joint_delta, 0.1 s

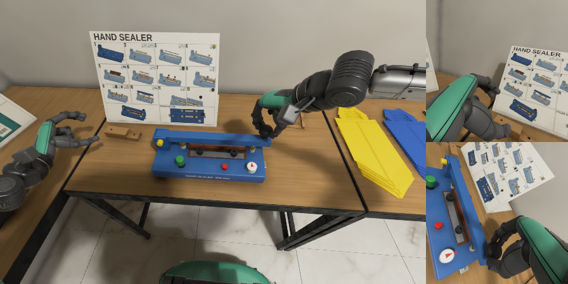R joints 111 57 -109 122 70 -48 33, 479 -104 143, 2 -3 -100, 77 64 -1, 28, tips 15 24 124, 23 67 125, 6 67 125, -10 43 56, -22 42 51. L joints -53 63 31 122 -57 -23 170, 473 399 117, 75 -41 -52, -64 -63 -43, 60, tips 15 -9 124, 23 -84 125, 6 -84 125, -10 -40 66, -21 -39 59. Torso joints 214. Base. Head 4 43. Camera 150 6 496, 61 6 -79, 8 -100 -1

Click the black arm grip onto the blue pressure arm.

R495499498499493503503485t501515496i499493498m500493498r500500500l501500500 Lt500500500i500500500m500500500r500500500l500499499
